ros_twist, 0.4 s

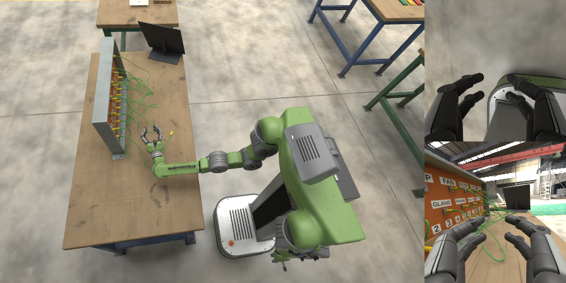R 618 -466 991, 18 -98 8, -98 -19 -7, 34, tips 18 -25 146, 18 25 147, -18 25 147, -18 -25 147. L -147 275 412, -27 11 -96, 96 1 -27, 40, tips 18 28 147, 18 -28 147, -18 -28 147, -18 28 147. Base. Camera 462 262 2112, -14 -48 -87, -99 15 8

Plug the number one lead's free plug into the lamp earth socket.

right_twist: {linear: {x: -0.179, y: -0.078, z: -0.127}, angular: {x: 0.68, y: 0.07, z: -0.92}}
right_gripper: {position: 0.035}
right_thumb: {thumb_x: 0.000, thumb_y: 0.000, thumb_z: 0.000}
right_index: {index_x: 0.000, index_y: 0.000, index_z: 0.000}
right_middle: {middle_x: 0.000, middle_y: 0.000, middle_z: 0.000}
right_ring: {ring_x: 0.000, ring_y: 0.000, ring_z: 0.000}
left_twist: {linear: {x: 0.000, y: 0.000, z: 0.000}, angular: {x: 0.00, y: 0.00, z: 0.00}}
left_gripper: {position: 0.040}
left_thumb: {thumb_x: 0.000, thumb_y: 0.000, thumb_z: 0.000}
left_index: {index_x: 0.000, index_y: 0.000, index_z: 0.000}
left_middle: {middle_x: 0.000, middle_y: 0.000, middle_z: 0.000}
left_ring: {ring_x: 0.000, ring_y: 0.000, ring_z: 0.000}
cmd_vel: {linear: {x: 0.000, y: 0.000}, angular: {z: 0.000}}
